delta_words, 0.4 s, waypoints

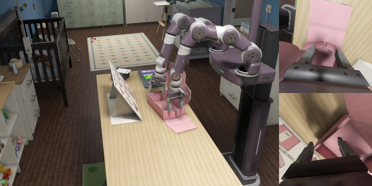R 81 876 1677, -17 98 5, 95 18 -25, 79. L 183 880 1464, 0 100 0, -93 0 -37, 66. Base. Camera 961, -2 47 89, 100 4 0

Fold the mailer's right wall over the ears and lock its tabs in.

R left 17 up 1 away 2 tipnear 3 cw 16 tipright 5 close 11 L left 4 down 8 away 10 tipright 1 open 1 B500500500
